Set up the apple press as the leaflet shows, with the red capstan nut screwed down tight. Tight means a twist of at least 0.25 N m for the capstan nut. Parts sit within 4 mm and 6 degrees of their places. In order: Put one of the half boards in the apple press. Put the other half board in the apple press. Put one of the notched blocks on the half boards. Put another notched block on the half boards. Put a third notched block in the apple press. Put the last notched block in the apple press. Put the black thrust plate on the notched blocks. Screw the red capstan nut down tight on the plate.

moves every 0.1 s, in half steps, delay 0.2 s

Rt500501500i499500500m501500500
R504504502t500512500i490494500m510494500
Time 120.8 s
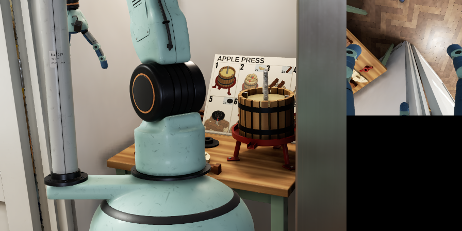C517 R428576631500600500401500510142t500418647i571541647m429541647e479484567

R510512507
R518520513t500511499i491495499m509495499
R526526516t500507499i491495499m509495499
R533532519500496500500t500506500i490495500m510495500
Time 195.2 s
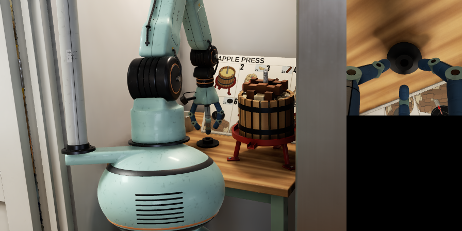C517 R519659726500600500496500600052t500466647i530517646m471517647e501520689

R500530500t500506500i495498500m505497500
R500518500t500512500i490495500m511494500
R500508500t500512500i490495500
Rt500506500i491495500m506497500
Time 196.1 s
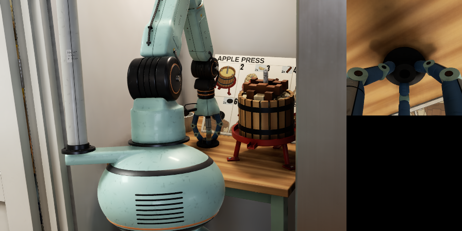C517 R519667726500600500496500600034t500475647i523513647m480512647e503525693

Rt500510496i488492494m511494495
hold
hold
R500476500499502502500
R501452498499504502500
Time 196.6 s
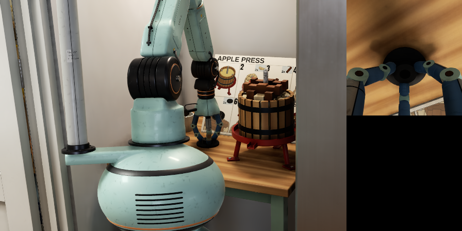C517 R519667726500600500496500600033t500476646i522513646m480512646e503525693

R503426497500508500500t500511496i487492494m512493495
R507408494500512500500
R512392492500516500500t500512495i485490493m513492493
R518382489500520500500t500513494i484489492m515491492
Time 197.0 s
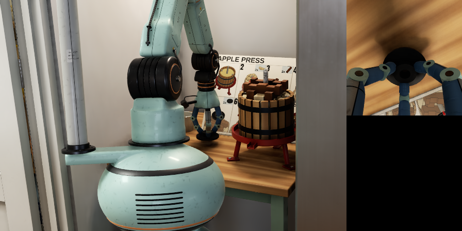C517 R520655726500600500500500600033t500476647i522513646m480512646e500516684

R525378483500522500500t500514495i483489492m516491492
R534384478498524499500
R543386473498526499500
R552392468500524500500
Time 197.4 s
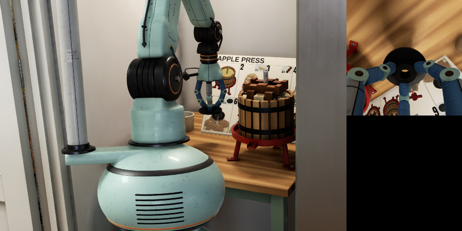C517 R525630723500600501516499599032t500477647i522513646m480511646e495503667

R558400463500524500500
R566408455500524500500
R574416448498522499500
R579426441498518499500
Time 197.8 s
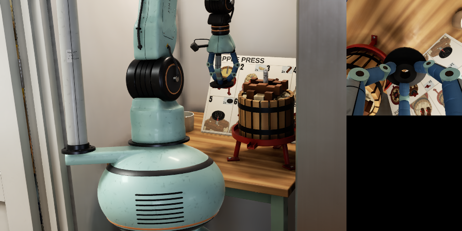C517 R538605714500600501536499593032t500477647i522513646m480512646e492498654

R581436433498514499500
R578446425500510500500
R570464422
R557484427498500499500
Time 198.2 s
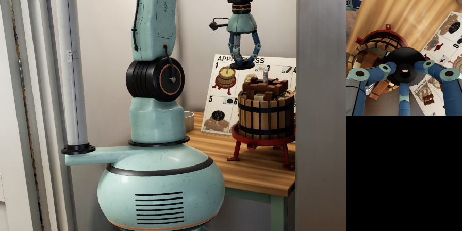C517 R553591702500600501546499589032t500477647i522513646m480512646e492496649

R539506443
R521520463
R510516483
hold
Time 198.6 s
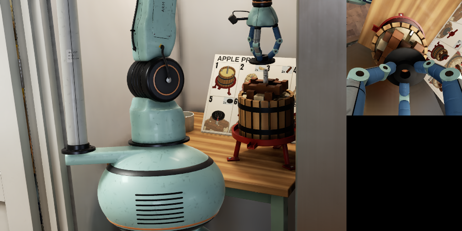C517 R564590688500600501546499589032t500477647i522513646m480512646e493496648

R500500500
hold
hold
R500504500497500501500
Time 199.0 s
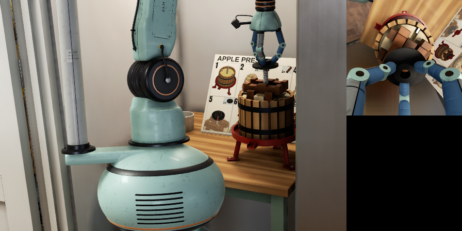C517 R565591687500600501546499589032t500477647i522513646m480512646e494496648

R501508503495500502500
R501510503
R500510500499500502500
R501510498
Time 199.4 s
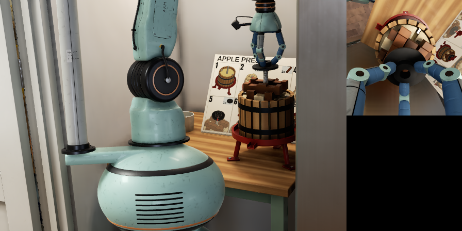C517 R565593687499600498546502589032t500477647i522513646m480512646e495497649

R500510500
R500508500
R500508500t500514494i483488492m515491493
R500510500
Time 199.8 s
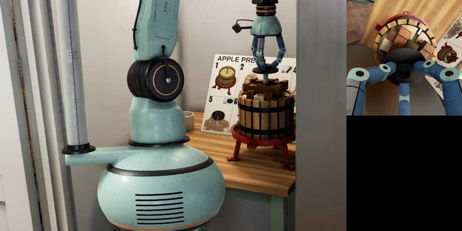C517 R565595687499600498546502589032t500477647i522513646m480512646e496497650

R500510500
R500510500
R500510500
R500510500
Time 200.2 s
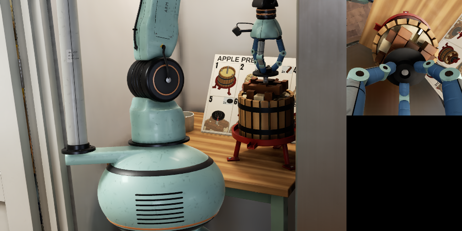C517 R565598687499600498546502589032t500477647i522513646m480511646e497497650

R498508499
R500508500
R500510500
R500510500
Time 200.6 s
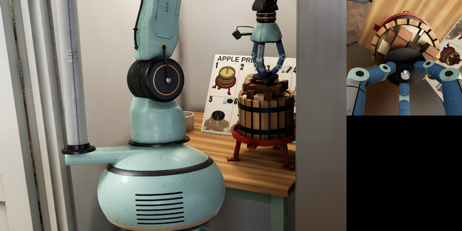C517 R565600687498600498546502589032t500477647i522513646m480511646e498498651

R500508500
R500508500
R500510500
R500508500
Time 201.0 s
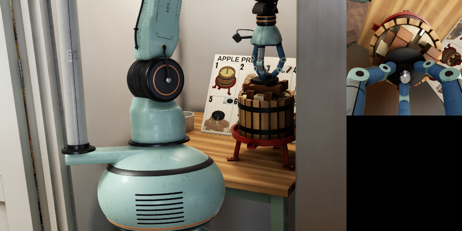C517 R565603687499600498546502589032t500477647i522513646m480511646e499498651

R500498500
hold
hold
hold
hold
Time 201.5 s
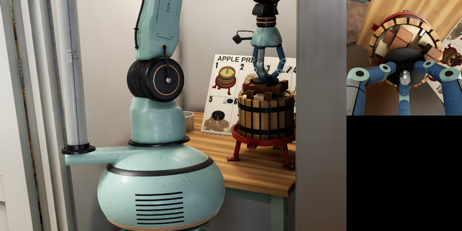C517 R565603687499600498546502589032t500477647i522513646m480512646e499498652

hold
R500500500t501513495i485489493m514493494
Rt500506498i493495497m507497498
Rt500499500i501500500m499500500
Rt500497500i502501500m498501500
Rt500496500i504502500m496502500
Rt500494500i504502500m495503500
Rt500496500
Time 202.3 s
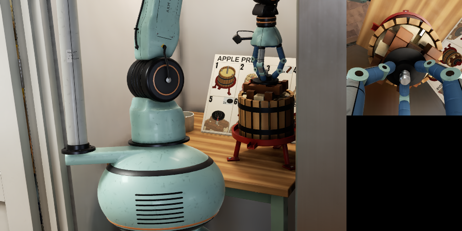C517 R565603687499600498546502589037t500474647i524514647m478513647e499498652

Ri499500500
Ri499499500
hold
R500498500
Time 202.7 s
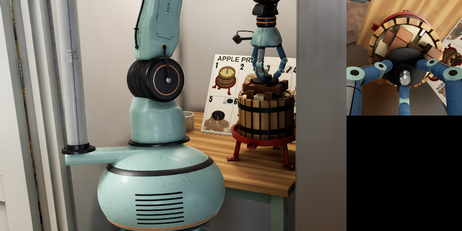C517 R565603687499600498546502589045t500470647i526515647m474515647e499498652

R500496500
R500496500t500498500i501501500m499501500
R498492499i502501500m498501500
R498484499
R496470505500494500500
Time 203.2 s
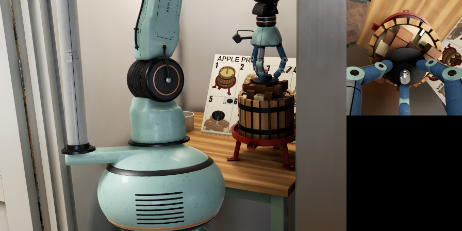C517 R565602687499600498546502589046t500469647i527515647m473516647e499498651

R493456510500486500500t500499500i501501500m499501500
R480456526500476500500t500495500i504503500m496502500
R463466543500468500500
R444484560500454500500i503502500
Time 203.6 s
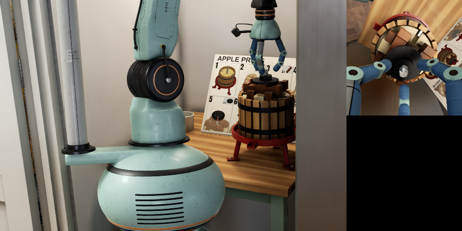C517 R563594690499600498537502593051t500466647i529517647m471517647e495497649

R426504572499440502500
R419518573499430502500
R418524566500426500500
R420526556500424500500
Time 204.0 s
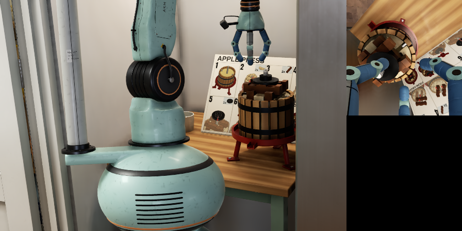C517 R548594704500600497495503600058t500463647i532519647m468518647e491496650

R420524547499424502500
R419522538498426504500
R421520530498426504500
R419522523499426502500
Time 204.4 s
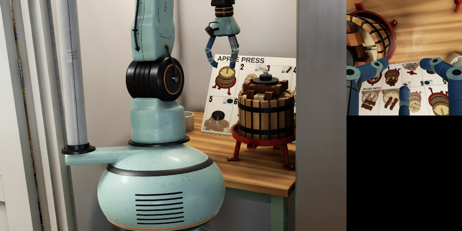C517 R532598714501600496447504585058t500463647i532519647m468518647e488497651

R418524516499426502500
R420526508498426504500
R421530504498426504500
R424536499497426503500
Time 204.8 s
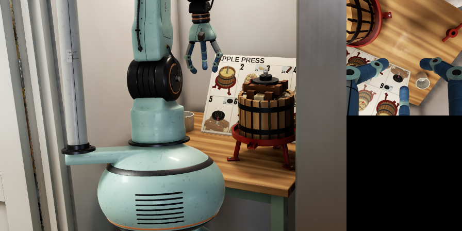C517 R514603718503600496410504543058t500463647i532519647m468518647e486496651

R424542494497426503500
R426550493497426503500
R432556491497426503500
R433564487496426505500
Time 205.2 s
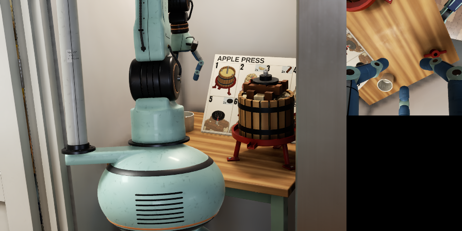C517 R497612717504600495401503487058t500463647i532519647m468518647e484497653

R434570486496426505500
R434580486496428505500
R435588484496428505500
R438592483496434505500
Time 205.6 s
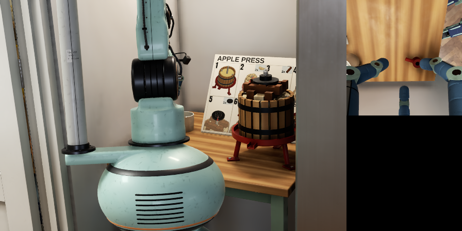C517 R483627714505600494424500435058t500463647i532519647m468518647e481500662

R446586484498446504500
R456574487498460504500
R467558490499472502500
R481536494499484502500
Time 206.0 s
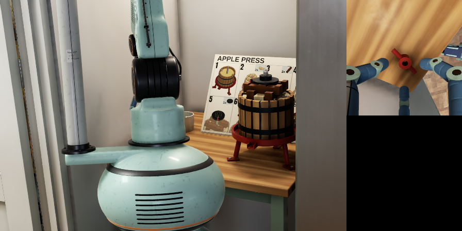C517 R470646711506600493461496408058t500463647i532519647m468518647e476508676

R493514497
hold
hold
R503516499500500500500
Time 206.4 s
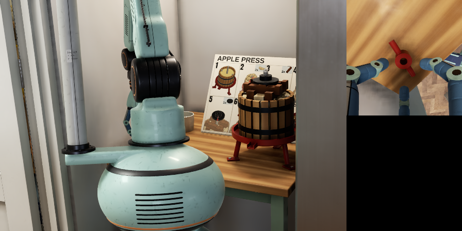C517 R466652709506600493470495405058t500463647i532519647m468518647e474511679

R503534499501498498500
R501546498
R501548498
R500540500
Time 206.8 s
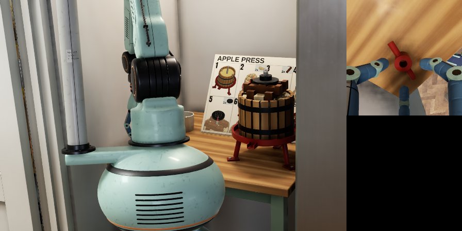C517 R467657709507600493471496404058t500463647i532519647m468518647e472515684

R500530500502500501500t500507500i494497500m506497500
R500516500t500513500i489494500m511494500
R500506500t500513500i489493500m511494500
R500502500t500512500i489493500m511494500
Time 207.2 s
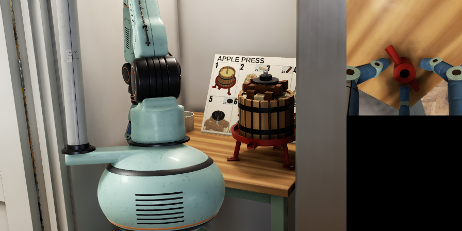C517 R466665709506600494471496404052t500466647i529517647m471517647e471519690

Rt500505498i495496498m506497498
Rt500508496i490494495m509495495
Rt500512494i484491491m514492492
Ri484490492
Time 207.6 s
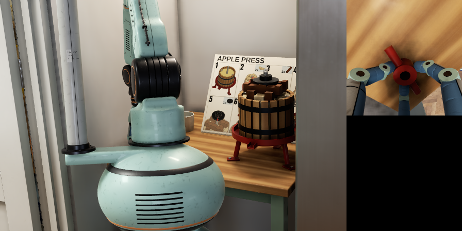C517 R466666709506600494471496404034t500475648i523513648m479512647e471520690

Rt500512495
Rm514494494
hold
hold
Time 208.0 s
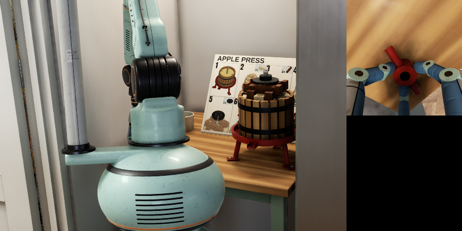C517 R466666709506600494471496404033t500476646i522513647m479511646e471520690

R502478501500504500500
R504454500500510500500t500512495i484489492m515493493
R511430496500520500500
R518412495502530501500t500514494i482489491m516492492
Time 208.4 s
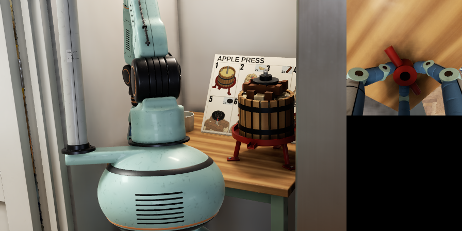C517 R467661709506600494468496405033t500476646i522513647m479512646e472516686

R532400492502542501500i481488490m517492492
R547394488502552501500t500515494
R562400484500558500500
R574404481500564500500
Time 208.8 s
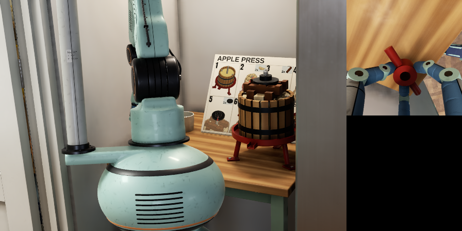C517 R472643708504600494445497416032t500476646i522513647m480512646e479503667

R583414481500568500500
R591418478498570499500
R596428477498568499500
R600434477498570499500
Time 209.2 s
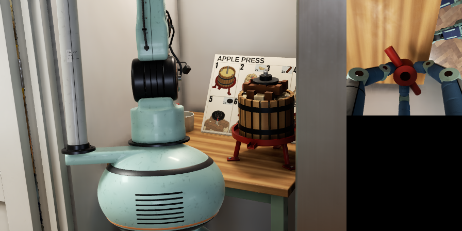C517 R489623704500600494412497452032t500477646i522513647m480512646e483495647

R603440476496566498500
R606442473496560498500
R608446474496554498500
R611448473496548498500
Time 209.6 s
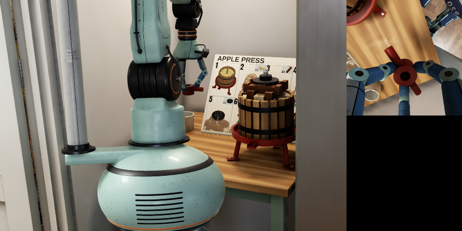C517 R510609699496600494400496500032t500477646i522513647m480512646e482494640

R613450474496536498500
R613452472496524498500
R613454474497512497500
R613456474
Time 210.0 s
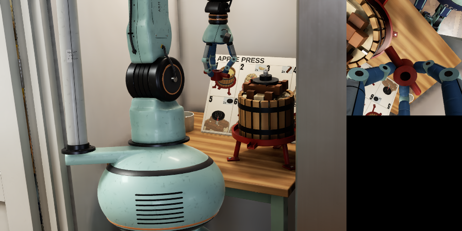C517 R534598693494600494405496531032t500477646i522513647m480512646e484494643

R603464476
R591476482
R570496490m518493492
R547512497
